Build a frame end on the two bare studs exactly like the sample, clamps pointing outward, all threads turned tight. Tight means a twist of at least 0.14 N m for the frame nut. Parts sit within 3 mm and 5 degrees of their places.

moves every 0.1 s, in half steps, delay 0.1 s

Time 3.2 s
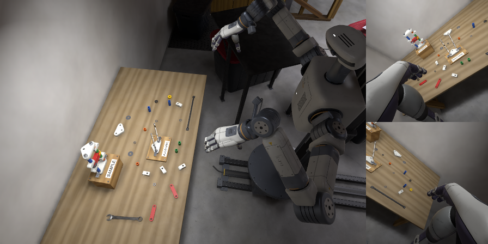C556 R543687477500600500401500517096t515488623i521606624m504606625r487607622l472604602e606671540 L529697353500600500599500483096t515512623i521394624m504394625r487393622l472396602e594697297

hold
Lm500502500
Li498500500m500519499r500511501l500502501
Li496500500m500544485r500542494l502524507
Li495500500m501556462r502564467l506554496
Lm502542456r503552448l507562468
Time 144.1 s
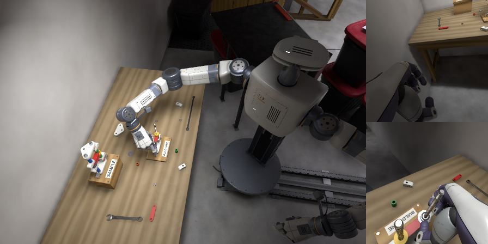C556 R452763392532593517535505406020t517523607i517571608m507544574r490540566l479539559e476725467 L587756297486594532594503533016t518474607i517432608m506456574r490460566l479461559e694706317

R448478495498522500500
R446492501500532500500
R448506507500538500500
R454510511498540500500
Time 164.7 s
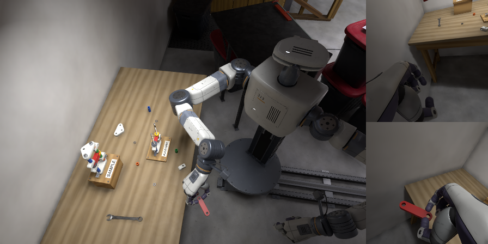C556 R505729311520592466414500450007t518529607i518557609m506545563r490543556l478542551e488709414 L587756297486594532594503533016t518474607i517432608m506456574r490460566l479461559e694706317

R498500500
hold
hold
B500500494
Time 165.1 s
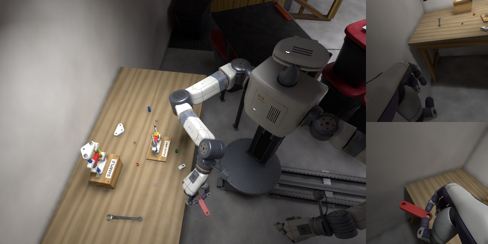C556 R505729311520592466413500450007t518529607i518557609m506545563r490543556l478542551e488709414 L587756297486594532594503533016t518474607i517432608m506456574r490460566l479461559e694706317

B500500483
B500500469
B500500456
B500500445
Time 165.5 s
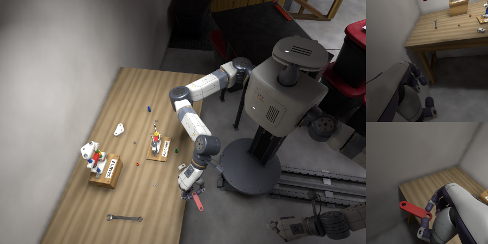C556 R498728317518592465411500455007t518529607i518557609m506545563r490543556l478542551e488709420 L580756298487594532596503528016t518474607i517432608m506456574r490460566l479461559e689706314

B500500436
B500500429
B500500423
R500500500 B500500421
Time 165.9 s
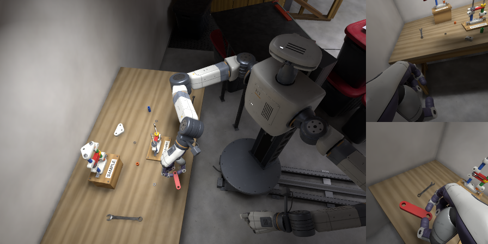C556 R476729344510592462403500475007t518529607i518557609m506545563r490543556l478542551e488709448 L552756308495594534600503506016t518474607i517432608m506456574r490460566l479461559e660706299

B500500418
B500500420
B500500423
B500500430
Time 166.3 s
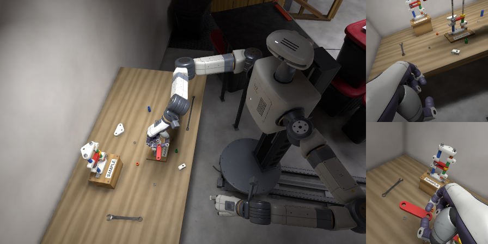C556 R460729376501592461400500498007t518529607i518557609m506545563r490543556l478542551e495709475 L525756325503594535599503483016t518474607i517432608m506456574r490460566l479461559e628706291

B500500436
B500500447
B500500458
B500499470
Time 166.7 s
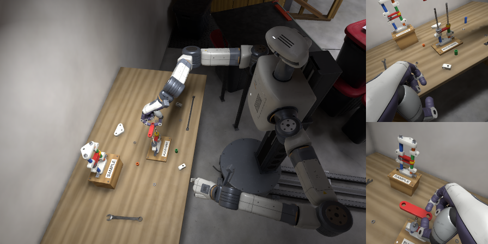C556 R453729401495592461401500514007t518529607i518557609m506545563r490543556l478542551e504709493 L509756340508594534595503468016t518474607i517432608m506456574r490460566l479461559e605706290

Rt499503498i502492496 B500499483
hold
hold
hold
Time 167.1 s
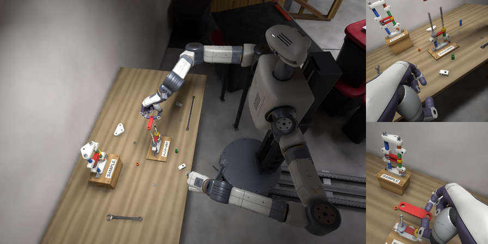C556 R452729406494592461401500517007t517529607i519557609m506545563r490543556l478542551e506709497 L506756343509594533594503465016t518474607i517432608m506456574r490460566l479461559e601706290

hold
hold
R496506504
R494514504500502500500
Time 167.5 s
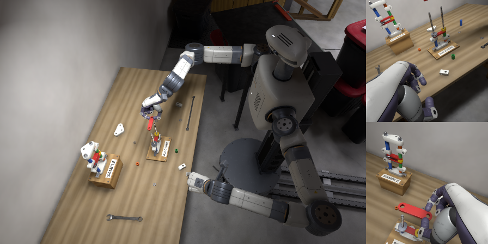C556 R452729406494592461401500517007t517529607i519557609m506545563r490543556l478542551e505709496 L506756343509594533594503465016t518474607i517432608m506456574r490460566l479461559e601706290

R496524504
R498530502
R500526502
R500518500
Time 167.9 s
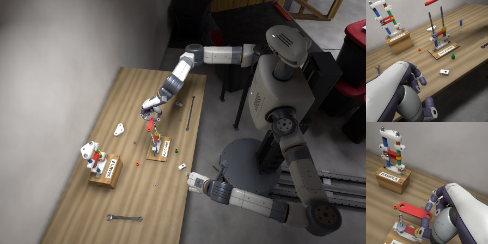C556 R451734407493592462402500518007t517529607i519557609m506545563r490543556l478542551e506712497 L506756343509594533594503465016t518474607i517432608m506456574r490460566l479461559e601706290

hold
hold
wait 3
R502502500498500498500
R504506500498502498500
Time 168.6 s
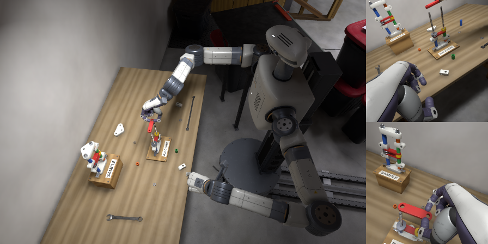C556 R451735407493592462402500518007t517529607i519557609m506545563r490543556l478542551e506713497 L506756343509594533594503465016t518474607i517432608m506456574r490460566l479461559e601706290

R506508500498504496500
R508510500498504496500
R506510500498502496500
R504510500
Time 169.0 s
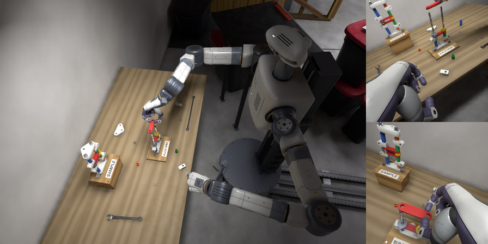C556 R453737407495592460402503520007t517529607i519557609m506545563r490543556l478542551e506715498 L506756343509594533594503465016t518474607i517432608m506456574r490460566l479461559e601706290

R502510500
R502510500
R500510500
R500510500
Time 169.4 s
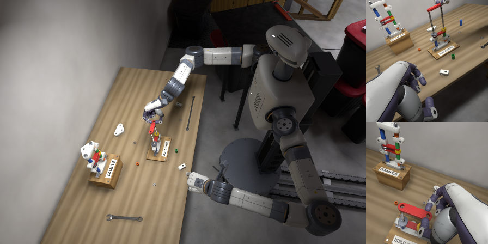C556 R453738407495591460402504520007t517529607i519557609m506545563r490543556l478542551e506715498 L506756343509594533594503465016t518474607i517432608m506456574r490460566l479461559e601706290

R500510500
R500510500
R500510500
hold
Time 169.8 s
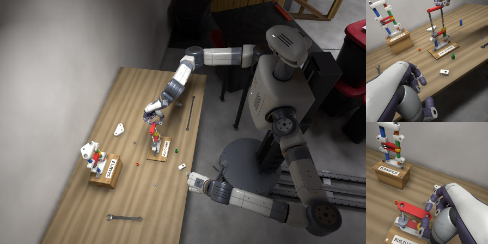C556 R453740406495592460402504520007t517529607i519557609m506545563r490543556l478542551e506717498 L506756343509594534594503465016t518474607i517432608m506456574r490460566l479461559e601706290

hold
hold
R500510502
R500522502
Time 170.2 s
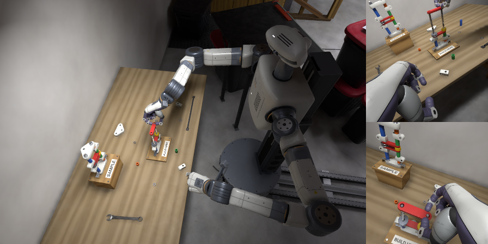C556 R453741406495592460402504520007t517529607i519557609m506545563r490543556l478542551e506717498 L506756343509594533594503465016t518474607i517432608m506456574r490460566l479461559e601706290

R500540502
R500554502e504524508
R498580502500502498500e506534508
R496596498e508542508
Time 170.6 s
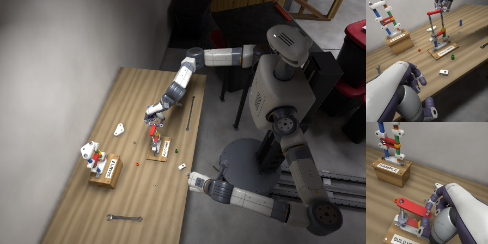C556 R454748407495591460402503520005t518530606i520555608m506545563r490543556l478542551e506720499 L507756343509594533594504465016t518474607i517432608m506456574r490460566l479461559e601706290

R498570498t501503500i500495499
R504548500i500498500
R502528502r500500501
R500522500t499502499i500496498
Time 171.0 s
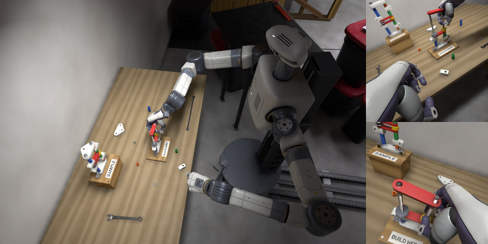C556 R453761406495591459402504521000t519533606i520552608m506545563r490543556l478542551e508727499 L506756343509594533594503465016t518474607i517432608m506456574r490460566l479461559e601706290

Ri501495497
hold
Rr500500499
R500502502
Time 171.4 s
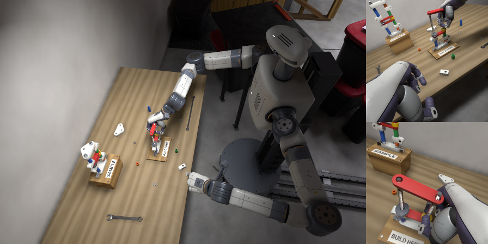C556 R453762406495591459402504521000t518534605i520551607m506545563r490543557l478542551e508728499 L506756343509594533594503465016t518474607i517432608m506456574r490460566l479461559e601706290

hold
Ri500498499
Rt501500500i500500501r500500501
Rt500497500i500502500
Rt500495500i500504500
Rt498489500i499516499m500499503r500499502l500499501
Rt498490501i498518500m500500506r500498503l501498505
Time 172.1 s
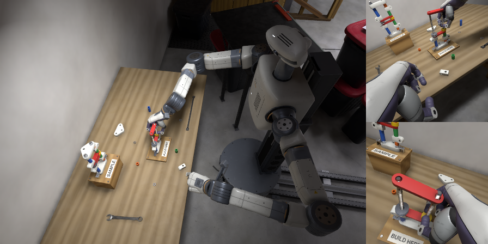C556 R453763407495591459402504521005t519530605i520554607m506545563r490543557l478542551e508728500 L506756343509594533594503465016t518474607i517432608m506456574r490460566l479461559e601706290

Rt499495501i497513500m500500506r500499503l500499503
Rt500500501m500500506r500497504l501499505
Rm500499505r500498504l501499504
Rm500499504
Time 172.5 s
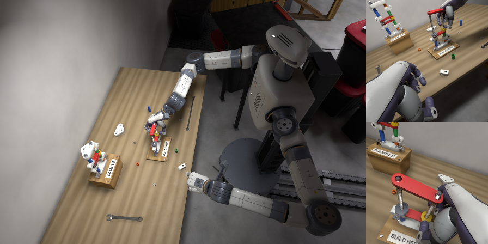C556 R453762407495591459402504521019t517523606i517570607m506544570r490540561l478540556e508728500 L506756343509594533594503465016t518474607i517432608m506456574r490460566l479461559e601706290

Rm500500503r500500502l500499502
Rr500500502
R500496502m500500501l500500501
R502488508
R512482518500496500500r500501501
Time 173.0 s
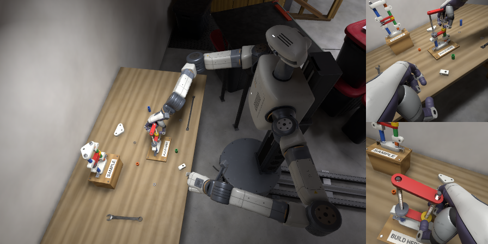C556 R453762407495591459402504521018t517524606i517570607m506544574r490539565l478539559e508727500 L506756343509594533594503465016t518474607i517432608m506456574r490460566l479461559e601706290

R530480527500490500500
R553490531500480502500
R576508525502470502500e517506562
R588528512502464502500e521516560
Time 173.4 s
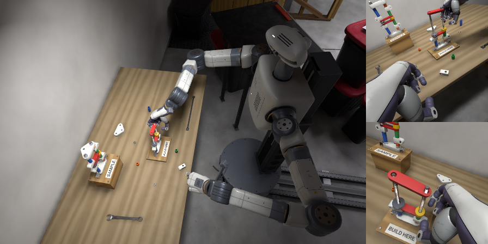C556 R460759412498591459401503511018t517524606i517570607m506544574r490540566l478539559e510728510 L506756343509594534594503465016t518474607i517432608m506456574r490460566l479461559e601706290

R590540500502460502500e521522546
R578542485500460504500e516524528
R561540469500460504500
R539532459500462504500
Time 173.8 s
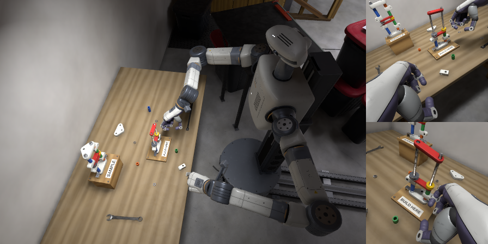C556 R476766412505592461401501488018t517524606i517570607m506544574r490540566l478539559e513731516 L506756343509594534594503465016t518474607i517432608m506456574r490460566l479461559e601706290

R517520456500462506500
R505508460500462506500
R501502470500462504500
R504502478500464504500
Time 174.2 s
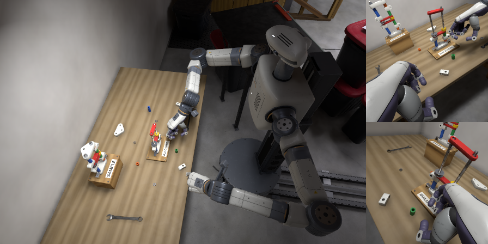C556 R482770404512592463407497462018t517524606i517570607m506544574r490540566l478539559e513733514 L506756343509594533594503465016t518474607i517432608m506456574r490460566l479461559e601706290

R504506482498466504500
R504516482498470502500e496494492
R500526484500476502500
R498530486500484500500
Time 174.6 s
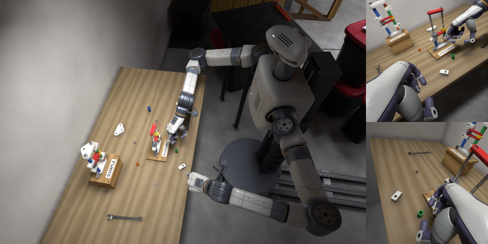C556 R483772399519592467421495439018t517524606i517570607m506544574r490540566l478539559e511731511 L506756343509594533594503465016t518474607i517432608m506456574r490460566l479461559e601706290

R496526492500492500500
R498516496
hold
hold
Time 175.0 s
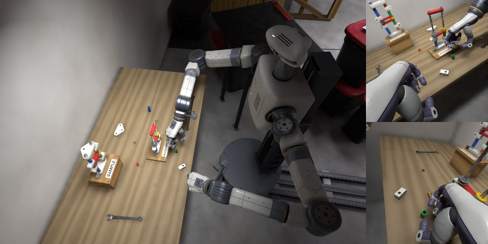C556 R482777398521593468424495435018t517524606i517570607m506544574r490540566l478539559e512733510 L506756343509594533594503465016t518474607i517432608m506456574r490460566l479461559e601706290

hold
R494510494
R490522488
R486538482
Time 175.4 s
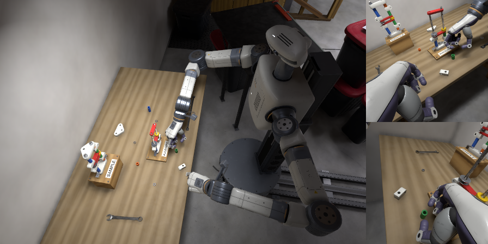C556 R482778397521593468424495435018t517524606i517570607m506544574r490540566l478539559e512733510 L506756343509594533594503465016t518474607i517432608m506456574r490460566l479461559e601706290

R484548480
R488550484
R494546492
R498530496
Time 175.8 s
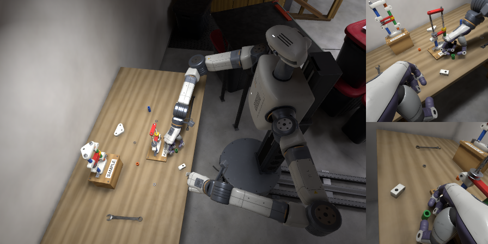C556 R479788394521593468424495435018t517524606i517570607m506544574r490540566l478539559e512739504 L506756343509594533594503465016t518474607i517432608m506456574r490460566l479461559e601706290

R498518500
hold
hold
hold
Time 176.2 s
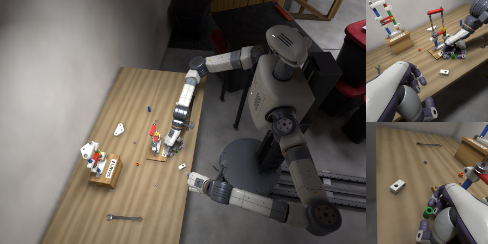C556 R479790394521593468424495435018t517524606i517570607m506544574r490540566l478539559e513740504 L506756343509594533594503465016t518474607i517432608m506456574r490460566l479461559e601706290

Rt500505500i500496501
hold
Ri500495500
Rt500502500i501495500
Ri501495500
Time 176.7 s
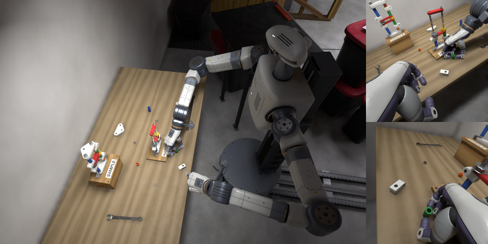C556 R479790394521593468424495435010t517529606i518565608m506543574r490540566l478539559e513740504 L506756343509594533594503465016t518474607i517432608m506456574r490460566l479461559e601706290

Rt500502500i501495500
Rt500503500i500495500
Rt500503500i500495500
Rt500504500i500495500
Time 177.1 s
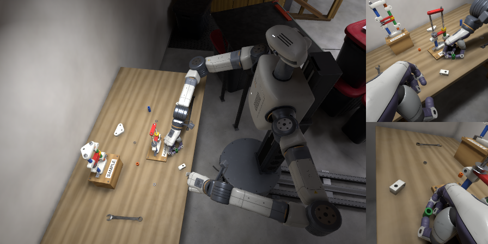C556 R479790394521593468424495435005t517531607i518559608m506543574r490540566l478539559e513740504 L506756343509594533594503465016t518474607i517432608m506456574r490460566l479461559e601706290

Rt500501499i500498499
Rt501504498i501496497m500500498r500500498l500500498
Rt501507496i502493495m500500497r500500497l501500497
R500500500m500500497
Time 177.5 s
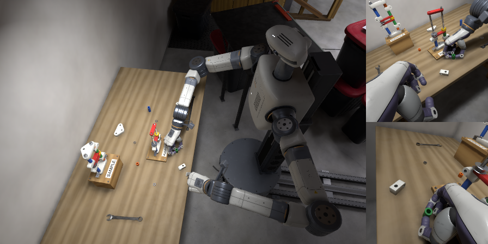C556 R479790394521593468424495435004t518532607i518558608m506543573r490540565l478539558e513740504 L506756343509594533594503465016t518474607i517432608m506456574r490460566l479461559e601706290

R500490500t500508496i501491496m500500497r500500497l501501497
R502478502m500500497r500500497e494482504
R502456506500502500500m500500497l500500498
R500438514500504500500m500500497r500500497l500500498
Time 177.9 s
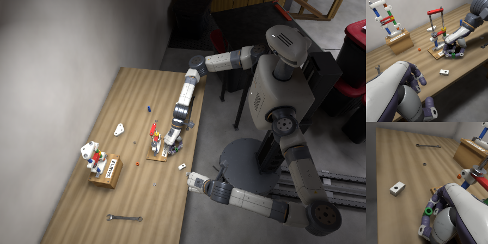C556 R479786394520593468424495436004t518532607i518559608m506544569r490540561l479540555e512737505 L506756343509594533594503465016t518474607i517432608m506456574r490460566l479461559e601706290

R496414524500510500500
R495400534500514500500i502491495m500500497r500501497l500501498
R491392538500518500500e495444534
R489394540500518500500m500500497l500501498e497442534
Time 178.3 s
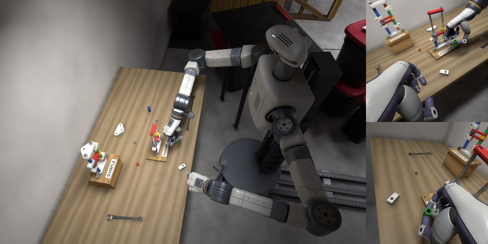C556 R478770399518593467419494441004t518532607i518559608m506544566r491541558l479540553e511731509 L506756343509594534594503465016t518474607i517432608m506456574r490460566l479461559e601706290

R487394542500518498500m500501498r499501499e499442532
R483396542500516498500e500446526
R465402531500504500500e498446514
R442410515500490500500m500501499r500501499l500501499
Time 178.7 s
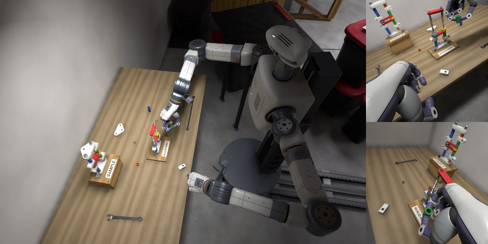C556 R473746408514592465413494451004t518533607i519559608m506544563r490541557l478541551e511717517 L506756343509594533594503465016t518474607i517432608m506456574r490460566l479461559e601706290

R424426501500482500500
R420442493500478500500
R430466491500478500500
R442486491500482500500
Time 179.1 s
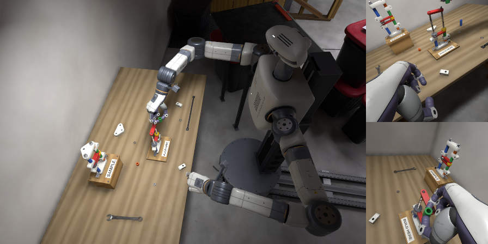C556 R459734408519592467421495439004t518533607i519559608m506545563r490542556l478542551e508712509 L506756343509594533594503465016t518474607i517432608m506456574r490460566l479461559e601706290

R466506495500490500500
R484512498500496502500
R496512500
hold
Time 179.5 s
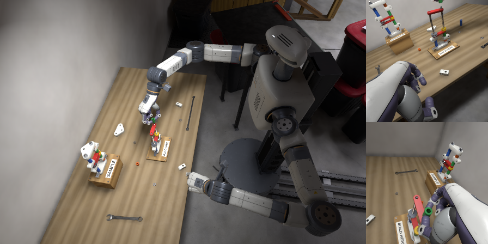C556 R454735407521592468424495435004t518533607i519559608m506545563r490542556l478542551e507713505 L506756343509594533594503465016t518474607i517432608m506456574r490460566l479461559e601706290

hold
hold
R500502500
R502506500
R502508498
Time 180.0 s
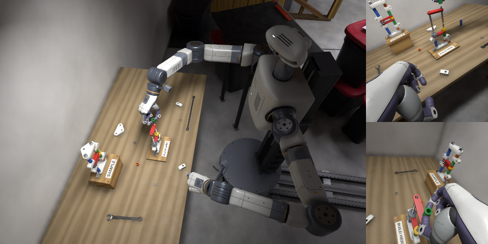C556 R454736407520593468424494436004t518533607i519559608m506545563r490542556l478542551e507713505 L506756343509594533594503465016t518474607i517432608m506456574r490460566l479461559e601706290

R500510498
R500510498
R500510500
R500508500
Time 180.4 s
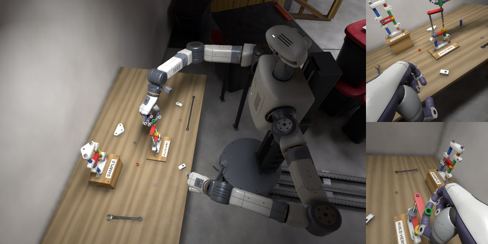C556 R454738406520593468424494436004t518533607i519559608m506545563r490542556l478542551e507714505 L506756343509594533594503465016t518474607i517432608m506456574r490460566l479461559e601706290

R500506502
R500508500
R500508500
R500506500
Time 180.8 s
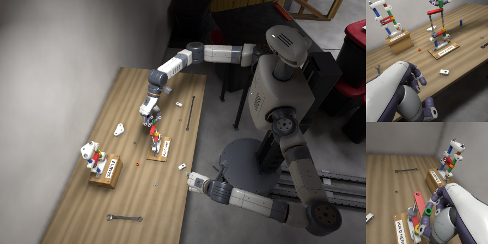C556 R454739407520593468424494436004t518533607i519559608m506545563r490542556l478542551e507715505 L506756343509594533594503465016t518474607i517432608m506456574r490460566l479461559e601706290

hold
hold
hold
R500510500
R500522500
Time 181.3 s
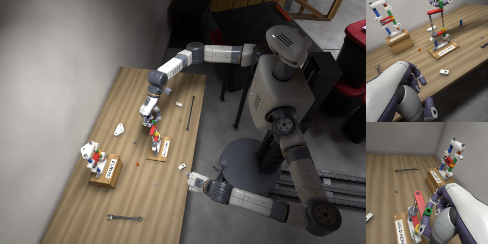C556 R454740407520593468424494436004t518533607i519559608m506545563r490542556l478542551e507716505 L506756343509594533594503465016t518474607i517432608m506456574r490460566l479461559e601706290

R500538500
R500550500e502518504
R500562500
R500566500
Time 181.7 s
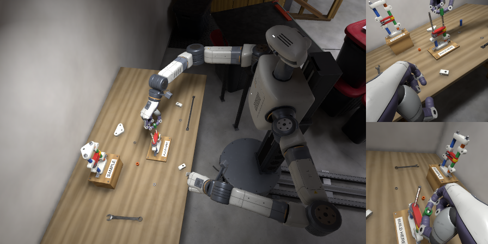C556 R454748407520593468424495436004t518533607i519559608m506545563r490542556l478542551e508719506 L506756343509594533594503465016t518474607i517432608m506456574r490460566l479461559e601706290

R500558500
R500546500
R500528500
R500516500
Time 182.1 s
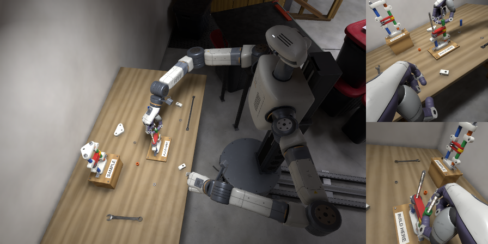C556 R454759407520593468424495436004t518533607i519559608m506545563r490542556l478542551e509725506 L506756343509594533594503465016t518474607i517432608m506456574r490460566l479461559e601706290

hold
hold
hold
Rt500505497i501493496r500501500
Rt500502499i500497499
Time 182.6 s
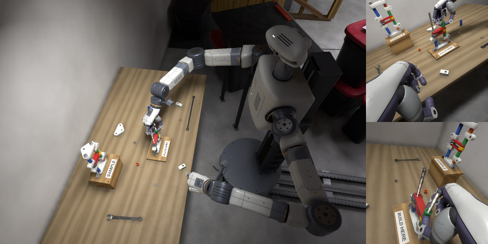C556 R454760407520593468424494436004t518533607i519559608m506545563r490542556l478542550e509725506 L506756343509594533594503465016t518474607i517432608m506456574r490460566l479461559e601706290

Rt500499500i500501500r500499500
Rt500496501i500503500r500499500
Rt500494501i500505500
Rt498484500i498518499m500499505r500499504l500498504
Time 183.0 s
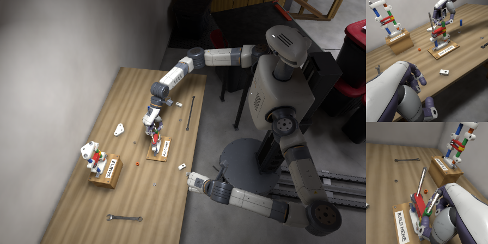C556 R454760407520593468424494436009t518529607i518562609m506545563r490542556l478542550e509725506 L506756343509594533594503465016t518474607i517432608m506456574r490460566l479461559e601706290

Rt498487500i498517499m500498507l500499503
Rt498490500i498512499m500498507r500499507l501498506
Rt500497499m500500506l501499502
Rm500500505r500500504l500500502
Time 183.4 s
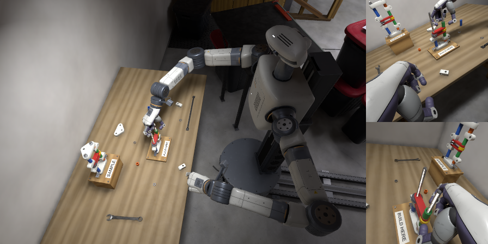C556 R454760407520593468424494436029t516516608i516578608m506543570r490541562l478540555e509725506 L506756343509594533594503465016t518474607i517432608m506456574r490460566l479461559e601706290

Rr500500502l500500502
Rr500500502
Rr500500502
Rl500500502
R500498502
R498492504
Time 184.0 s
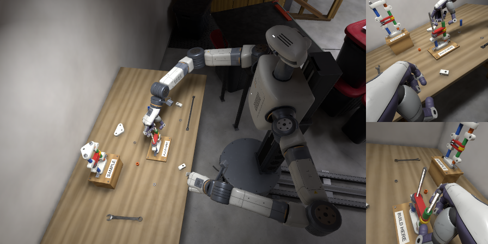C556 R454760407520593468424494436030t516516607i516578608m506543574r490541566l478540558e509725506 L506756343509594533594503465016t518474607i517432608m506456574r490460566l479461559e601706290

R494484512l501499501
R491476530502506502500
R493472552502514502500
R507482572502524502500
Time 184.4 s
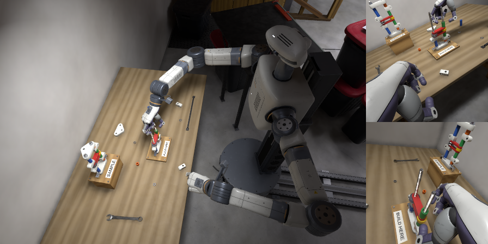C556 R453757411519593468422494438030t516516607i516578608m506543574r490540566l479539560e509723511 L506756343509594534594503465016t518474607i517432608m506456574r490460566l479461559e601706290

R523498584502534502500e529488586
R535512585504538502500e536490587
R539516581504540500500e539494581
R541520577504540500500
